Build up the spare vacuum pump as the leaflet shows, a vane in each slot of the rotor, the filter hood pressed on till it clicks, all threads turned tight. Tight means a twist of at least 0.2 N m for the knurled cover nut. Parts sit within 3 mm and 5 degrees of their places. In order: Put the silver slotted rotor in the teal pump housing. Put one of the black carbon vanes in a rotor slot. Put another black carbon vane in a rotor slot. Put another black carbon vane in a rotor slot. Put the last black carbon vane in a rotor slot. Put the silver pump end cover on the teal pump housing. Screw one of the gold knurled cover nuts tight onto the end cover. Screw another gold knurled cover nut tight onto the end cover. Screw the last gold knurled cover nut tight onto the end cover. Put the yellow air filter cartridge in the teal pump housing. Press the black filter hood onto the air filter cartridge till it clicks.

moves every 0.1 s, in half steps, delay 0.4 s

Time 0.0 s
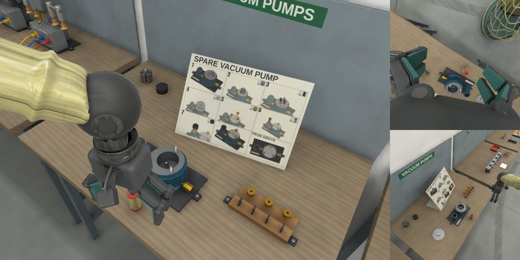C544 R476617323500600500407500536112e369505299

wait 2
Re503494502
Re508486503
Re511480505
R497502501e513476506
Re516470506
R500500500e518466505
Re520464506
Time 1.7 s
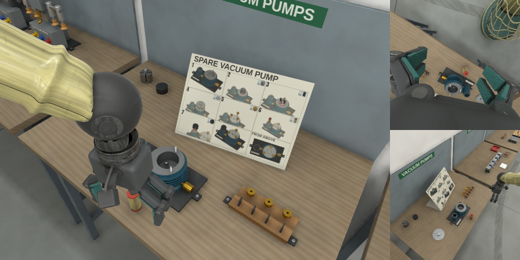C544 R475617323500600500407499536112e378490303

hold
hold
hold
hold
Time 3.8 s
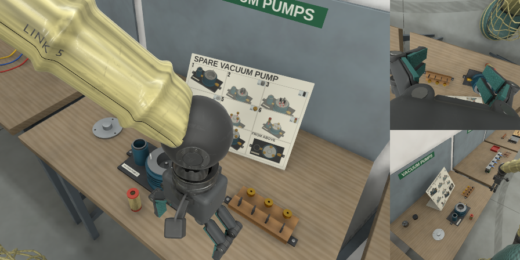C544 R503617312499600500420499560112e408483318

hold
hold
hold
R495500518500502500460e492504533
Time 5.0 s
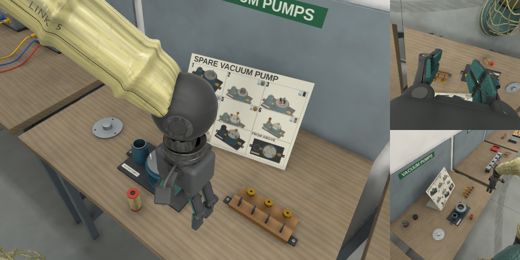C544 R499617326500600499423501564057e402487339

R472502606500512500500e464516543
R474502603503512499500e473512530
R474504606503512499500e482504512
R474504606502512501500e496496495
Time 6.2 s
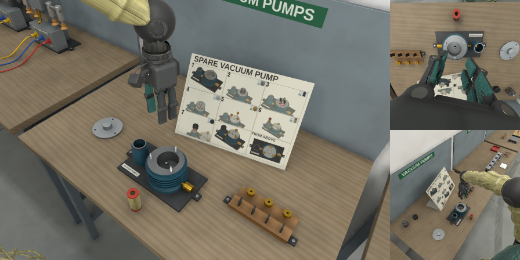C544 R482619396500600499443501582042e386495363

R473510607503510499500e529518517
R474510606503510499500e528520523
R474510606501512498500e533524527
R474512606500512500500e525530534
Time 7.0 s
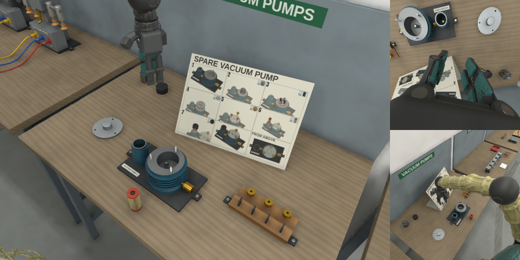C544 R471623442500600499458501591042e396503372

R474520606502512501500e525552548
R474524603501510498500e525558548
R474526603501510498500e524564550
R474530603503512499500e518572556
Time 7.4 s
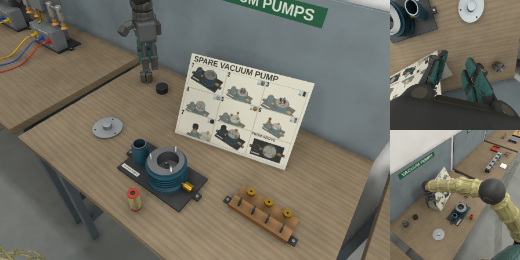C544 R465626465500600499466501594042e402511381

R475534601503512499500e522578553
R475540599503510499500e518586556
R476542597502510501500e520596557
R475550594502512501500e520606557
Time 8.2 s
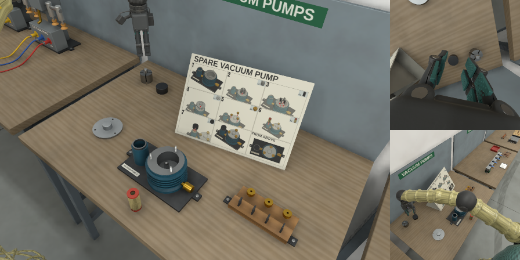C544 R454639510499600499483501599042e411544405

hold
R500506507
R493538532500504500500
R485568550500508500500
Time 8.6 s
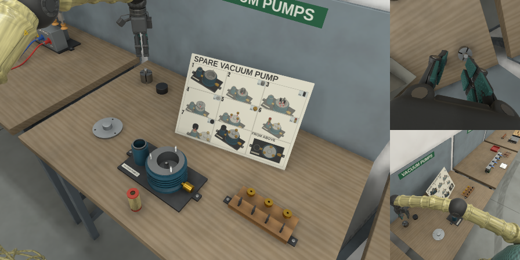C544 R451647522500600499488501599042e412560412

R486586549
R492582533
R495558514
R498534503503500499500
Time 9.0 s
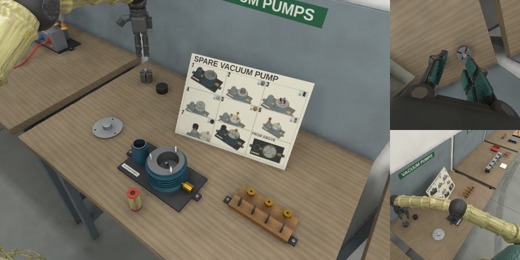C544 R451649524500600500489500599042e412564414

R499514502
R500506500
hold
hold
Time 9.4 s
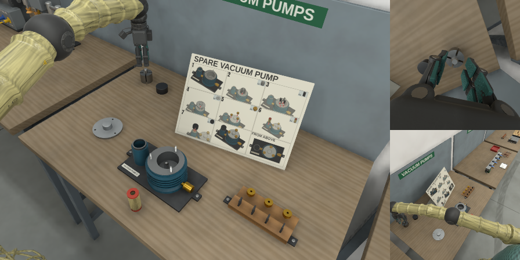C544 R449666532500600499492501600042e412585420

hold
hold
hold
R504510501500502500500
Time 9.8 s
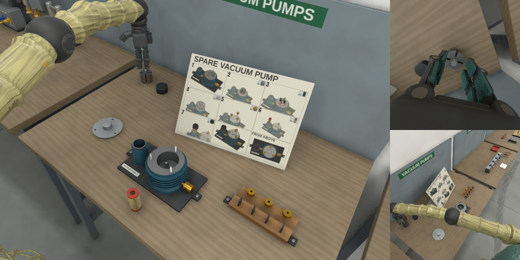C544 R449668532500600500492500600042e412586420

R507520500
R507530500500502500500
R506532499500502500500
R501528498
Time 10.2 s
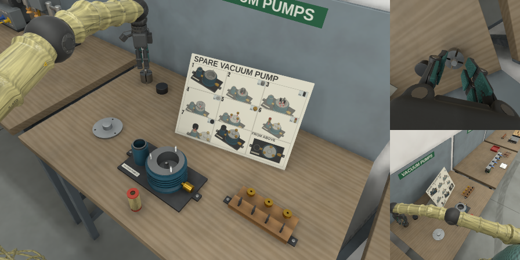C544 R449668532500600500492500600042e412586420

R500518500
R500510500
hold
hold
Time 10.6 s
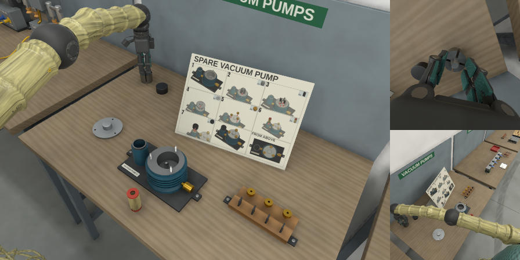C544 R451674532500600500494500600042e413591420

R498498499500500500460
R498498499500500500460
R500500500500500500460
R500500500500500500472
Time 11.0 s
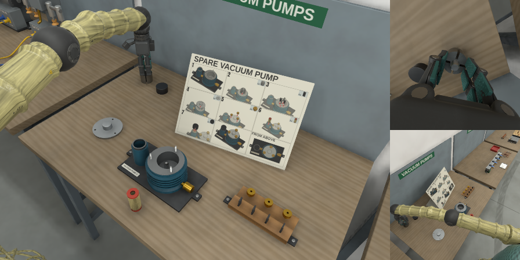C544 R451676532500600500494500600042e413593421

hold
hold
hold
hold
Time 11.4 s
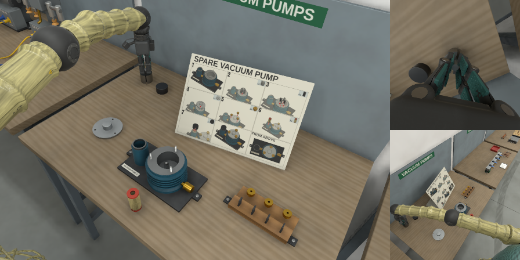C544 R451676532500600500494500600015e413592421

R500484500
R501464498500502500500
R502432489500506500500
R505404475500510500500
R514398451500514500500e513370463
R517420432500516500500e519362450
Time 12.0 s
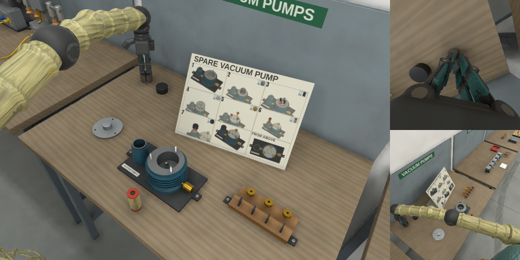C544 R451675532500600500494500600015e413592420

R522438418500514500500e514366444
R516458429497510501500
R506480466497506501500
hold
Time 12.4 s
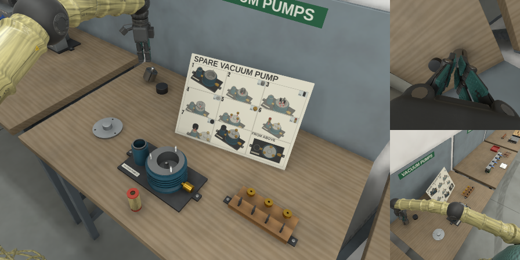C544 R453656524500600501502499600000e414572416

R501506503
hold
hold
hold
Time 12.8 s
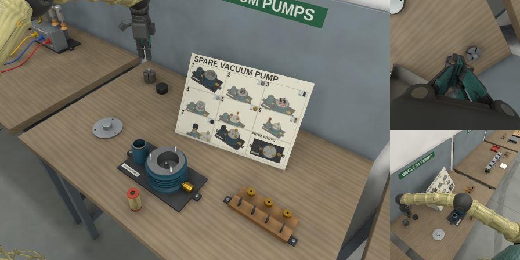C544 R455648513500600501509499600000e415551407

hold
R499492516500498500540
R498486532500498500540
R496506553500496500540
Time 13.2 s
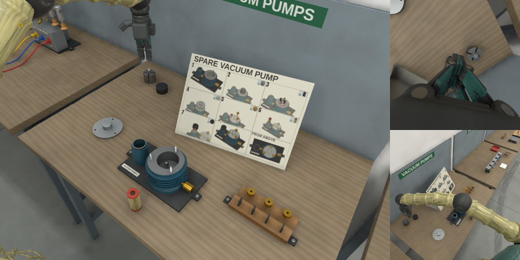C544 R455649513500600500509500600000e415551407

R496534570500494500521
R495558569500494500500
R496574553500494500500
R496570534
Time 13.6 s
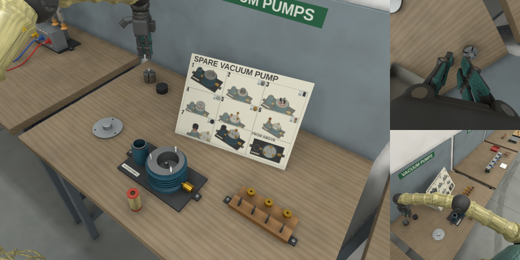C544 R455647518500600500508500600035e415555409

R497550515503496499500
R499528504
hold
R500502500
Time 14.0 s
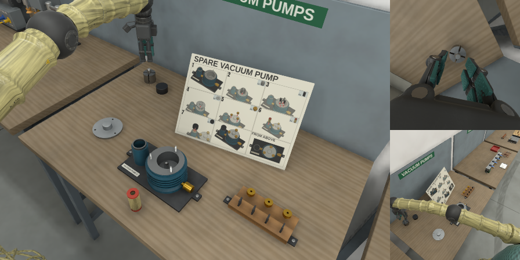C544 R455660531500600499503501600042e416582418

hold
hold
hold
hold
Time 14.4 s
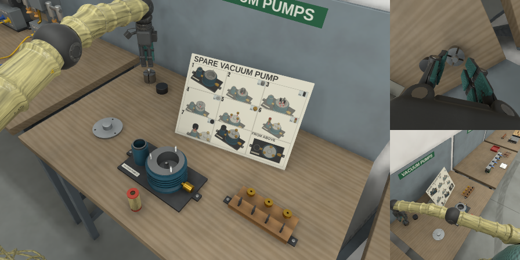C544 R455665532500600500502500600042e415590419

hold
R500514500500502500500
R498528499500504500500
R498540499500504500500
R500540500500504500500
R500534500
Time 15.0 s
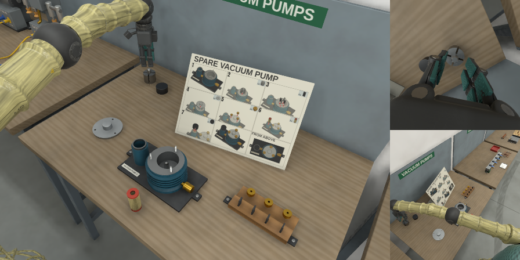C544 R455665532500600500502500600042e415590419

R500524500
R498512499
R498504499
hold
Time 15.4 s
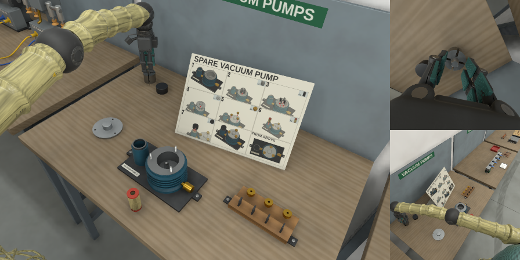C544 R454673532500600500505500600042e416594420

R500500500500500500460
R500500500500500500460
R500500500500500500460
hold
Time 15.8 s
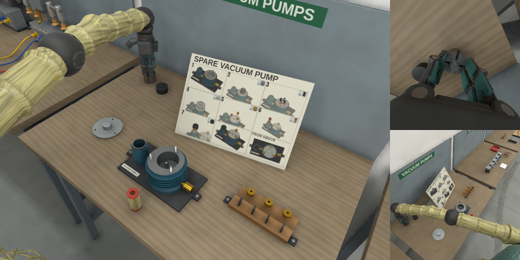C544 R454676532500600500505500600042e416596420

hold
hold
hold
hold
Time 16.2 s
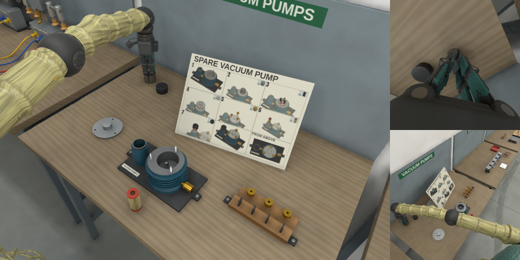C544 R455676532500600500505500600015e416597420

R498484499
R499464497
R503430488500504500500
R508402474500510500500
R512400453500512500500e519366465
R515414435500512500500e524358451
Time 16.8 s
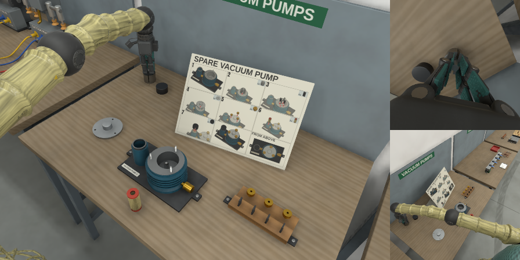C544 R454675532500600500505500600015e416596420

R518426420500512500500e518358442
R518434409498512499500
R520444402498512499500
R522452399499512502500
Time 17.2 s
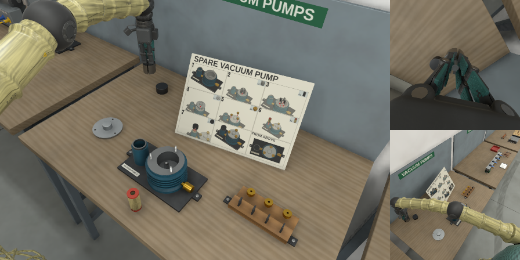C544 R456658525500600500512500599015e417575416

R526460397499512502500
R527466395498512499500
R524470396498512499500
R524470396498514499500e510430432
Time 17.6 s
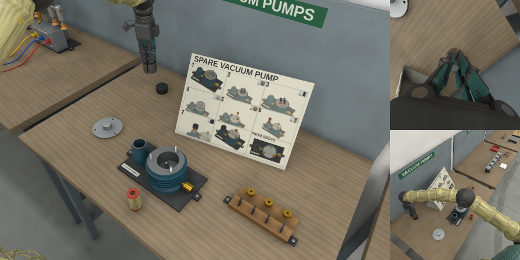C544 R460646505500600501521499598015e420546402

R527476393499514502500e502436436
R528480391499512502500
R525480391498512499500
R524480393498512499500
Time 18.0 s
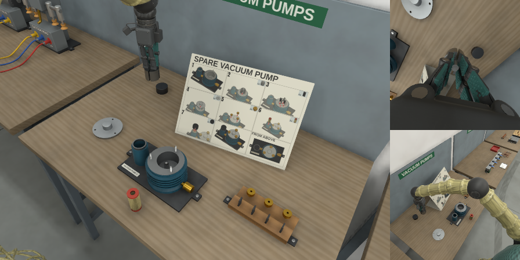C544 R465640483500600500530499596015e421527388

R524484393498512499500
R527488393498512499500
R527490393499514502500
R524492393499514502500
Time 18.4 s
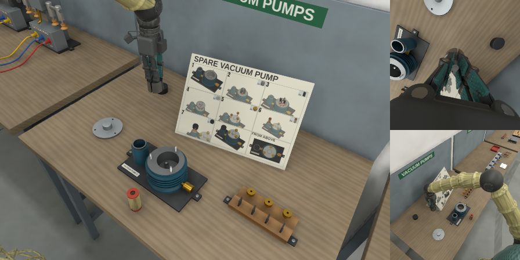C544 R470636459500600501538499592015e421513374

R524496393498512499500e510470439
R526498394498512499500e510472439
R526500394500512500500
R524504393500512500500
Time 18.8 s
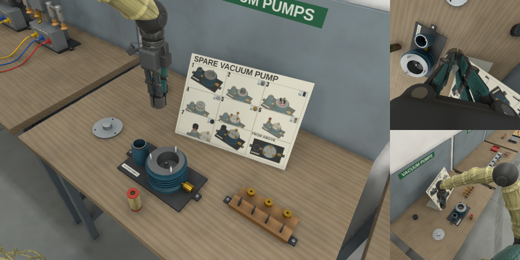C544 R476635436499600501547500588015e421504360

R522512396498512499500
R520520405497510501500
R516526429
R512528453
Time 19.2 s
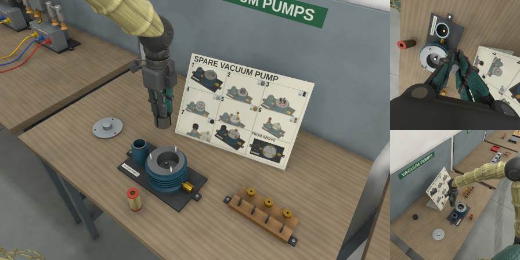C544 R481636413500600501555499584015e423497346

R507522476
R499512490
R498504499
hold
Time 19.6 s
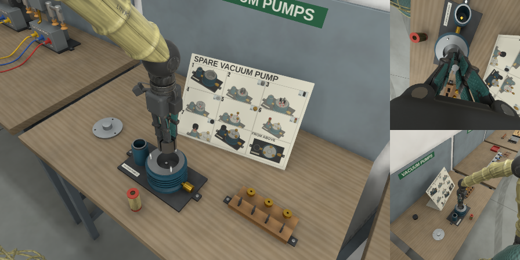C544 R485642394499600500559500580015e426495337

hold
hold
hold
hold
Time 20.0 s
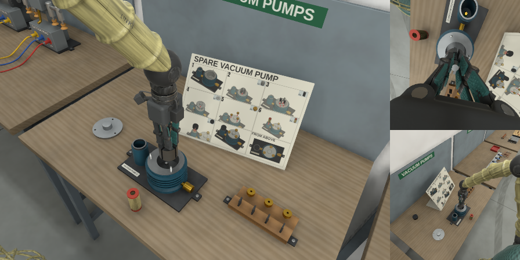C544 R485646392500600500559501580015e429496338

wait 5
R496494499
hold
hold
hold
R491504503501504498500
R485512504501506498500e501504510
